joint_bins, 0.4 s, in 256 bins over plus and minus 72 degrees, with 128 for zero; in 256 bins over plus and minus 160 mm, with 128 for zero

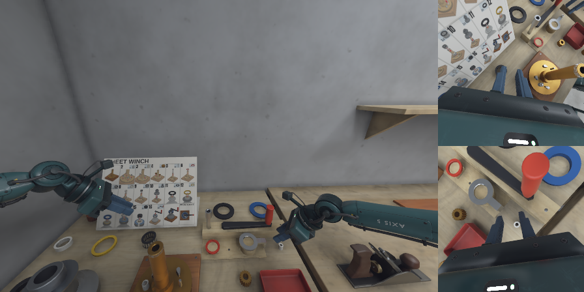R joints 108 88 -128 116 -92 40 -11, 423 -350 69, 42 32 -85, 60 -80 -1, 33. L joints 106 44 -112 85 -47 51 -50, 559 135 200, 16 -62 -76, -96 -27 1, 21. Torso joints 431. Base. Head -18 19. Camera 118 -28 541, 90 -28 -33, -30 -95 0

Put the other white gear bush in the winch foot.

124 126 126 125 126 124 129 77 132 121 128 112 128 131 140 48 128 128 128 128 128 128
